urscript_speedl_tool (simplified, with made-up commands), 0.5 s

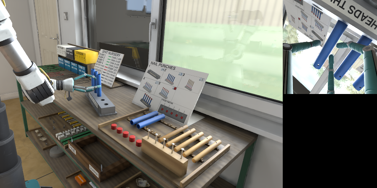R -247 383 1198, 94 4 33, -33 -1 94, 42, tips 0 -33 199, 19 15 197, -19 16 198. Base. Camera 509, 1 34 94, 100 -4 0

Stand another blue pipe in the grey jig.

speedl(in_tool([-0.022, -0.003, -0.057, 0.00, 0.01, 0.00]), a=5)
rq_move(182)
set_thumb([0.000, 0.008, 0.002])
set_index([0.003, -0.002, 0.001])
set_middle([-0.003, -0.002, 0.001])
set_base([0.000, 0.000, 0.000])
